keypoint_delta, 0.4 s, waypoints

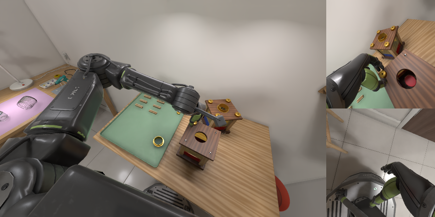R 268 980 -258, -37 77 52, 52 64 -57, 96, tips 15 -12 123, 21 106 124, 4 106 125, -13 107 122, -28 104 102. L 143 408 289, 1 100 -1, -65 0 -76, 32, tips 15 -23 124, 24 -69 125, 6 -70 126, -10 -40 66, -21 -39 60. Base. Head 19 48. Camera 1425, 0 74 67, 100 0 0

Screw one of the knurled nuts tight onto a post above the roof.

R501500500i500500500r500500500 L504500499516501503477501501t500495500i500507500m500507499r500500499l500500500 B500500500
